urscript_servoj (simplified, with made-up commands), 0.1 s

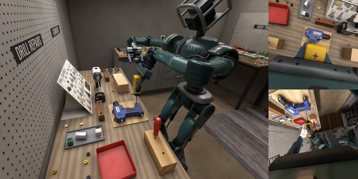R joints 71 77 -64 122 134 -54 -52, 379 -156 302, 9 86 -50, -100 10 -1, 77. L joints 98 29 -93 119 68 -87 90, 453 61 230, 48 -1 -88, -1 -100 0, 42. Torso joints 426. Base. Camera 677 704 592, -28 -82 -50, -95 30 3
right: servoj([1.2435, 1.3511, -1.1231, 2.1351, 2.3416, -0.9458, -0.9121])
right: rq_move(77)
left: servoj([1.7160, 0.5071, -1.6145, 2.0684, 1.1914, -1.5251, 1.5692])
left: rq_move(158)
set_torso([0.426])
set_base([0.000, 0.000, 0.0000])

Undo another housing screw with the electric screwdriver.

right: servoj([1.2422, 1.3521, -1.1236, 2.1358, 2.3417, -0.9447, -0.9134])
left: servoj([1.7138, 0.5088, -1.6156, 2.0725, 1.1880, -1.5267, 1.5760])
left: rq_move(181)
